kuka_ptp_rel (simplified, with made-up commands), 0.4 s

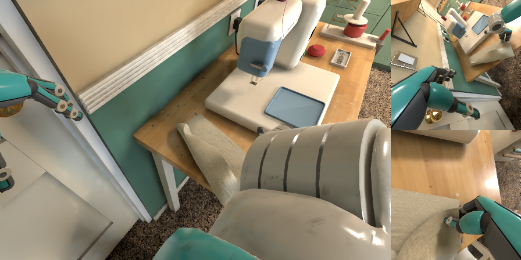R joints -41 13 42 120 29 -94 126, 75 -334 779, 42 21 -89, -79 -40 -47, 0, tips 13 25 83, 14 34 83, 2 31 84, -8 28 80, -18 30 72. L joints 93 12 -53 115 87 -91 26, 247 -67 1109, 0 0 -100, -26 97 0, 63, tips 10 8 81, 14 -69 82, 3 -70 83, -8 -70 80, -19 -69 68. Torso joints 373. Head -55 52. Camera 79 -63 1256, 35 -50 -79, -82 -57 0

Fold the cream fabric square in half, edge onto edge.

R: PTP_REL {A1 -0.24, A2 0.06, A3 0.54, A4 -1.62, A5 0.36, A6 1.37, A7 -1.16}
